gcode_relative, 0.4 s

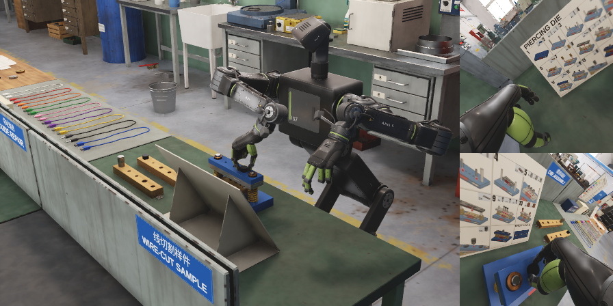R 438 53 143, 1 -1 -100, 62 -79 1, 11, tips 14 27 124, 16 63 125, 7 45 63, -10 43 56, -22 42 51. L 439 396 209, 0 0 -100, -100 -1 0, 68, tips 15 -5 124, 24 -88 126, 6 -89 125, -10 -40 66, -21 -39 59. Base. Camera 1504 1344 939, -56 -72 -41, -78 63 -3

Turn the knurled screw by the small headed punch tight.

T1 G91 G1 X0.7 Y0.7 Z0.1 A-0.2 B-0.4 C-3.0 S0.0
T1 M100 (thumb) 2.3 1.4 -0.8
T1 M100 (index) 0.0 2.2 -0.4
T2 G91 G1 X0.0 Y0.0 Z0.0 A0.0 B0.0 C0.0 S67.9
